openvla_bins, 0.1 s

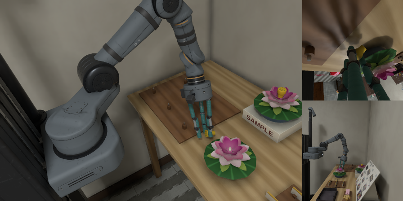R 207 125 853, 20 96 19, 95 -24 19, 32. Base. Camera 699, -15 -77 -62

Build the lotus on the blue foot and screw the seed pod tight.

128 127 127 115 114 125 1 128 128 128
